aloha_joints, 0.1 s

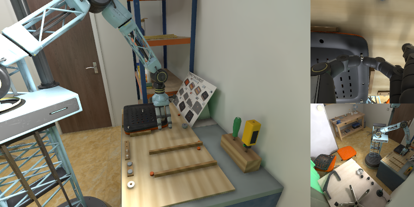R joints -83 54 -13 98 16 30 101, 262 651 79, 3 -2 -100, 77 -63 4, 3, tips 0 -15 159, 30 98 175, 0 10 160, -30 94 176. Torso joints 688. Base. Camera 798 -8 588, -60 68 -43, 77 64 -5
[-1.446, 0.950, -0.218, 1.709, 0.277, 0.527, 1.761, 0.02, 0.000, -0.015, 0.159, 0.030, 0.098, 0.175, 0.000, 0.010, 0.160, -0.030, 0.094, 0.176, 0.688, 0.000, 0.000, 0.000]

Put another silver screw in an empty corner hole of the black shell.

[-1.446, 0.958, -0.219, 1.703, 0.281, 0.525, 1.766, 0.00, 0.000, -0.010, 0.155, 0.030, 0.098, 0.175, 0.000, 0.002, 0.155, -0.030, 0.094, 0.176, 0.688, 0.000, 0.000, 0.000]
